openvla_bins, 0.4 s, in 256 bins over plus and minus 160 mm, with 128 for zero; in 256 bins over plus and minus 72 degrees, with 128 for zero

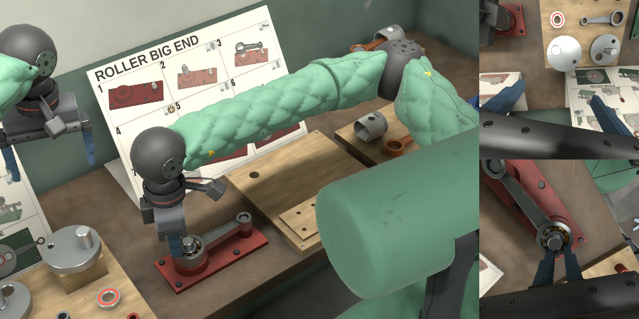R -113 151 1102, 6 76 65, 19 63 -75, 17. L -306 8 1027, 0 76 66, -94 22 -25, 110. Camera 1743, -5 -76 -65

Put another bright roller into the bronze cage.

129 118 120 129 129 129 40 128 128 128 128 128 128 255
